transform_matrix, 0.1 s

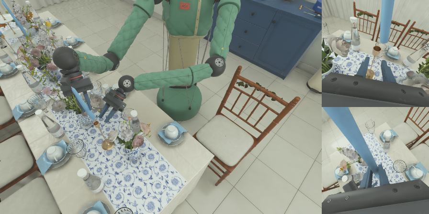R 937 -480 372, 51 25 -83, 44 -90 0, 18. L 886 -458 226, 71 -52 -47, -59 -81 0, 34. Camera 1365 -143 954, -61 -3 -79, -5 100 -1
right matrix: 0.742 0.441 0.506 0.937 0.362 -0.898 0.250 -0.480 0.565 -0.002 -0.825 0.372; gripper: 0.018
left matrix: 0.381 -0.589 0.713 0.886 -0.277 -0.808 -0.519 -0.458 0.882 0.000 -0.471 0.226; gripper: 0.034

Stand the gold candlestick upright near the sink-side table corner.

right matrix: 0.737 0.441 0.512 0.937 0.362 -0.898 0.252 -0.480 0.571 0.000 -0.821 0.363; gripper: 0.000
left matrix: 0.379 -0.589 0.714 0.902 -0.277 -0.808 -0.520 -0.469 0.883 0.000 -0.470 0.202; gripper: 0.029
